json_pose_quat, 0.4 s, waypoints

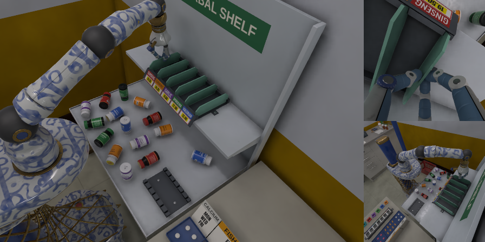R 685 175 1024, 13 2 -99, 1 100 2, 4, tips 0 -13 147, 8 5 146, -6 5 146. Base. Camera 142 -658 1728, 42 50 -76, 81 -59 5
{"arm": {"position": [0.685, 0.175, 1.024], "rotation": [0.067, 0.005, 0.998, 0.011], "gripper": 0.004, "thumb": [0.000, -0.013, 0.147], "index": [0.008, 0.005, 0.146], "middle": [-0.006, 0.005, 0.146]}, "base": [0.000, 0.000, 0.000]}

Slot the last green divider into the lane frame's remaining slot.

{"arm": {"position": [0.686, 0.175, 1.023], "gripper": 0.020, "thumb": [0.000, -0.019, 0.146], "index": [0.014, 0.008, 0.146], "middle": [-0.016, 0.009, 0.146]}}
